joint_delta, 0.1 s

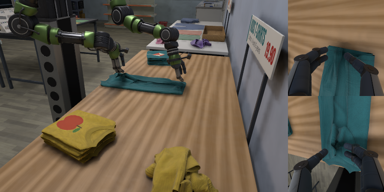R joints -21 -31 114 63 -63 84, 280 -7 102, 17 38 -91, 6 -92 -37, 40, tips 0 -29 145, 12 28 146, -12 28 146. L joints -25 21 64 8 -63 105, 620 31 76, 33 40 -86, 7 -91 -40, 40, tips 0 29 145, 12 -28 147, -12 -28 146. Torso joints 757. Base. Camera 727 -1086 504, -25 86 -45, 96 28 0

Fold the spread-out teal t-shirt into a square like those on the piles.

R496510563410467585499t500499500i500500500m500501500 L552462595618447428501t500500500i500499500m500500500 B500500500
